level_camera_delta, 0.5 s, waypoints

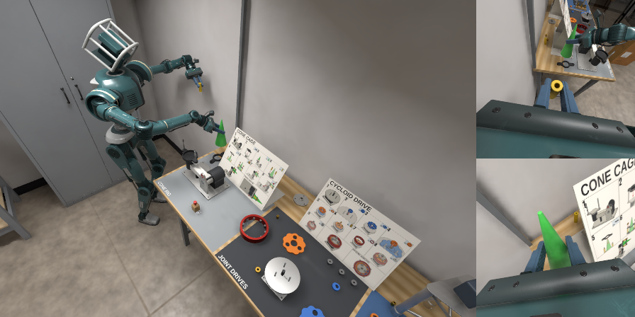R -57 874 1220, 81 55 18, 23 -2 -97, 38. L -227 737 1550, 49 57 -66, -80 0 -60, 19. Base. Camera 1088, 3 67 74, 100 -5 0

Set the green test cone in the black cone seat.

R393429396497493505487 L500500500500500500490 B500500500
